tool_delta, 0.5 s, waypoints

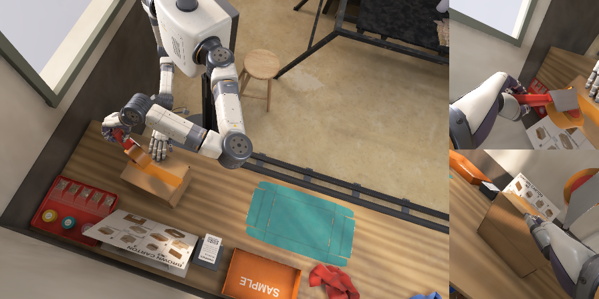R -208 1297 536, -4 93 -36, -10 -36 -93, 29, tips 55 104 75, 27 144 97, 4 153 102, -18 145 97, -40 123 85. L -318 958 432, -13 91 -38, 84 -11 -53, 16, tips 11 -31 124, 19 -61 125, 4 -63 126, -12 -52 121, -28 -56 109. Base. Camera 2241, 6 92 38, 100 -6 0

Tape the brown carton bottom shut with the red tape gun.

R499494510506500500485t500500500i500498502m500483515r500498501l500500500 L498499514495501490485t505463483i501525488m501516493r500500500l501501500 B500500500
